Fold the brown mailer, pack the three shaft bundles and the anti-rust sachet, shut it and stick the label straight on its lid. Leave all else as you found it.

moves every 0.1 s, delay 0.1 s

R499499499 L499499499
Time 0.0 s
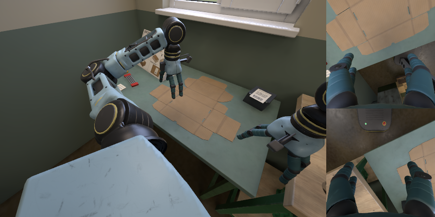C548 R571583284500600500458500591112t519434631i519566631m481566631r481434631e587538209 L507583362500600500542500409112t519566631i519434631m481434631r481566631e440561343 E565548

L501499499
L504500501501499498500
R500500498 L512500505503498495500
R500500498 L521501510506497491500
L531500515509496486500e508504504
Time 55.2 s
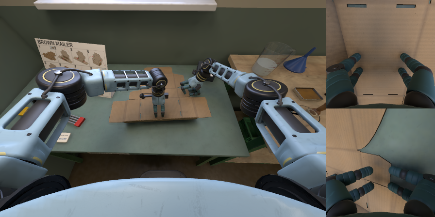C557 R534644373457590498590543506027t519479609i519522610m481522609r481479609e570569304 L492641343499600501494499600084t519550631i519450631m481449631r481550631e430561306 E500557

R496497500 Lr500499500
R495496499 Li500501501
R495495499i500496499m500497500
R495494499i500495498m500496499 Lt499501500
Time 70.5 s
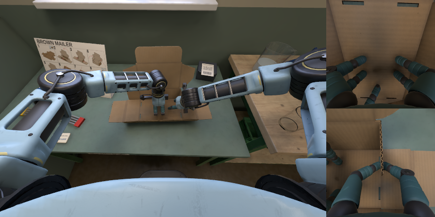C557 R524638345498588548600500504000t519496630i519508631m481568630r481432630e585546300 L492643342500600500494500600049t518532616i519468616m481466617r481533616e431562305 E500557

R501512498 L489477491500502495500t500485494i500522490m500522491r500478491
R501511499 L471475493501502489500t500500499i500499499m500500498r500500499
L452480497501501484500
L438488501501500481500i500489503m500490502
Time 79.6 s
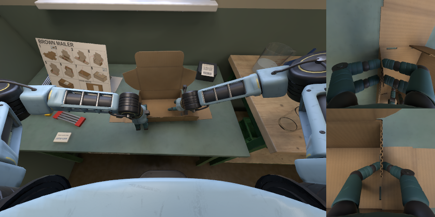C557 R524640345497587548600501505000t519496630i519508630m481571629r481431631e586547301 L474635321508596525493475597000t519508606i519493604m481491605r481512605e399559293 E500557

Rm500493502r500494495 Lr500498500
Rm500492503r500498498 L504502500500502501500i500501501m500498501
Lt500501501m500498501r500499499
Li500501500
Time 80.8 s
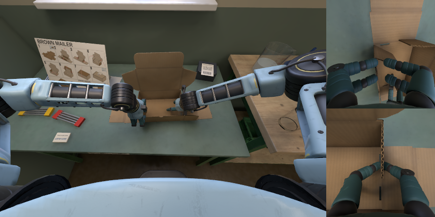C557 R524640345499587549600498504000t519496630i519508630m481569629r481426626e584547301 L470623323512596525508474596015t519516608i519485607m481484607r481519607e391551287 E500557

Rr500499499 L466493508504525499500i500497502
L466495508504525499500m500498501r500500501
L466496508504525498500
L467497508504525498500r500500501
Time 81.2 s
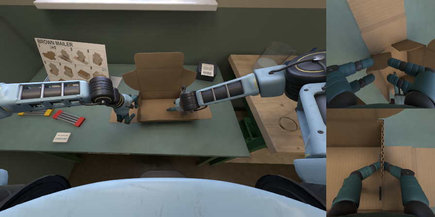C557 R524640345499587549600498505000t519496630i519508630m481569629r481425625e584547302 L459621325520595525533469589024t519520609i519480609m481480608r481520608e382551276 E500557

L468499508504525498500
L470502509504525499500
L472505510504525499500
L474508511504525499500
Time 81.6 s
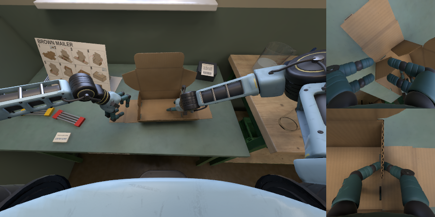C557 R524640345499587549600498505000t519496630i519508630m481570629r481425625e584547302 L449621328529593522556465575024t519520609i519480609m481480608r481520609e377551267 E500557

Rr500499499 L476510512504525499500
L477512512505526498500e498499497
L478513512505526498500e501501501
L478514512505525498500
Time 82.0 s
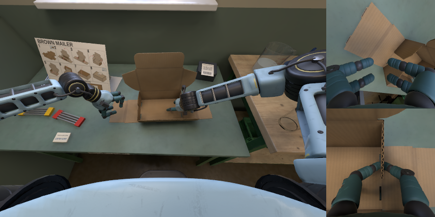C557 R524640345499587549600498505000t519496630i519508630m481570629r481424624e584547302 L440625332538591516575460552024t519520609i519480609m481480608r481520609e376552265 E500557

L479514512504525499500
L479514512504525499500
L480514513504525499500
L480515513505525499500
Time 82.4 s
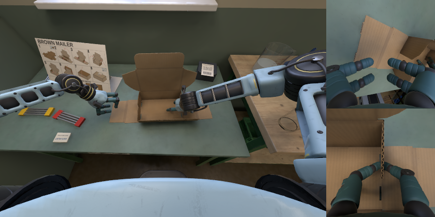C557 R524640345500587549600498505000t519496630i519508630m481570629r481424624e584547302 L434629335542590509585457531024t519520609i519480609m481480608r481520609e377554267 E500557

L479514513505525498500
L483512510504521499500
L489507506
L496503503501506500500
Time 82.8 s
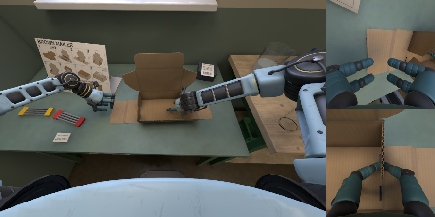C557 R524640345500587549600498505000t519496630i519508630m481570629r481424624e584547302 L428633339546589502589454506024t519520609i519480609m481480608r481520609e380556271 E500557

hold
hold
hold
L501515498
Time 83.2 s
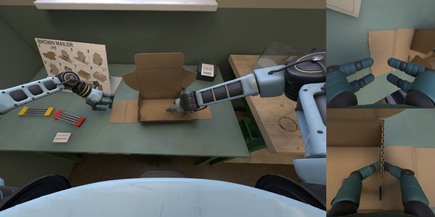C557 R524640345500587549600498505000t519496630i519508630m481570629r481424624e584547302 L427634340546589501589454503024t519520609i519480609m481480608r481520609e380556272 E500557

L502529497
L503535497500499500500
L503529498
L503518499
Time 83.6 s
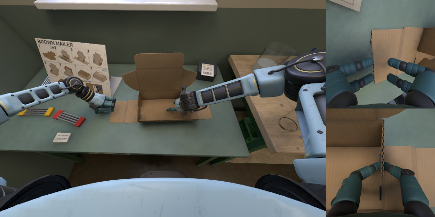C557 R524640345500587549600498505000t519496630i519508630m481570629r481424624e584547302 L427643339546589501589454503024t519520609i519480609m481480608r481520609e381559273 E500557

hold
L504503500
L508501500i500499501m500499501
L511501500
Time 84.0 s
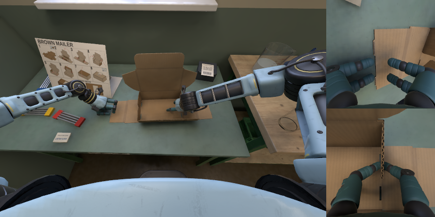C557 R524640345500587549600498505000t519496630i519508630m481570629r481424624e584547302 L428645339546589502589454503023t519520609i519481608m481480608r481520609e382560274 E500557

L512500500i500498501
hold
L507500500
hold
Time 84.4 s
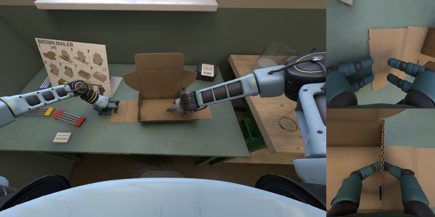C557 R524640345500587549600498505000t519496630i519508630m481570629r481424624e585547302 L430645339545589502589455504025t519520609i519479608m481479608r481520609e382560275 E500557

hold
Li500500502m500500502
hold
Li500501502m500501502
L507500500
L507499500
L508497500i500502501m500502501
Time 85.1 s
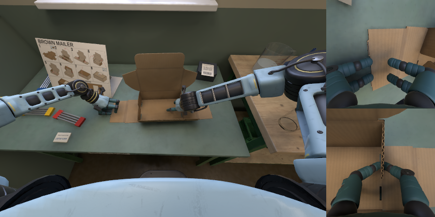C557 R525640345500587549600498505000t519496630i519508630m481570629r481424624e585547302 L431644339545589502589455504026t519520609i519478610m481478610r481520609e382560275 E500557

L507497500
Li500503500m500503500
L505497499i500504499m500504499
L505496499i500505498m500505498
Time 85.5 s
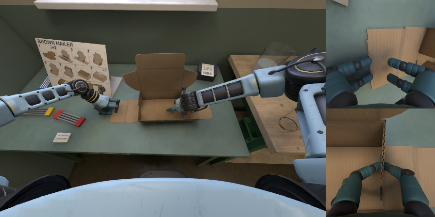C557 R525640345500587549600498505000t519496630i519508630m481571629r481424624e585547301 L431643339545589502589455504028t519520609i519476611m481477611r481520609e382560274 E500557

L506496499i500506498m500506498
Lm500506497
L506497500i500507497m500506497
L506496500m500506497
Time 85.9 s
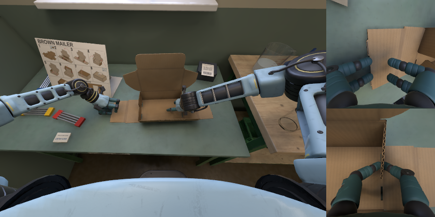C557 R525640345500587549600498504000t519496630i519508630m481571628r481424624e585547301 L431643339545589502589455504027t519520609i519477611m481477611r481520609e382559274 E500557

L506495500m500506497
Li500506497m500506497
L505497500
L506496500i500506498
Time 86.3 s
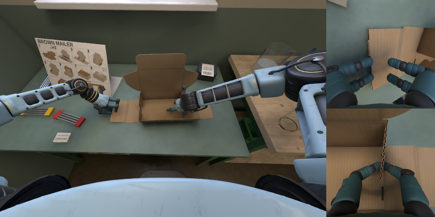C557 R525640345500587549600498504000t519496630i519508630m481572628r481424624e585547301 L432642339545589502589455504025t519520609i519479609m481479609r481520609e382559274 E500557

hold
hold
L505497500
L506496500
